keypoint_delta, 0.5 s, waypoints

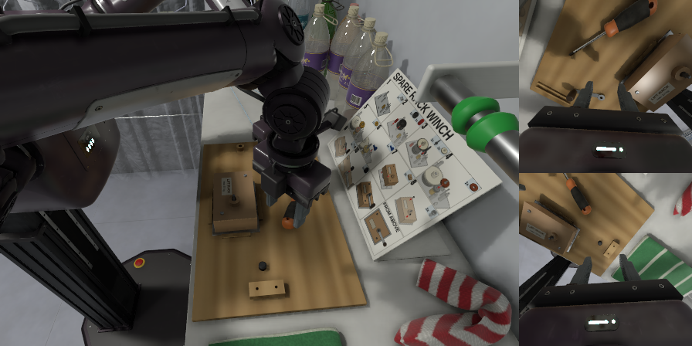R 45 392 292, 0 100 1, 70 1 -71, 52. L 41 514 554, -1 100 0, -79 0 -61, 46. Base. Camera 626, 0 72 69, 100 0 0

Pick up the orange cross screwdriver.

R500500500 L543522422489500551514500448 B500500500
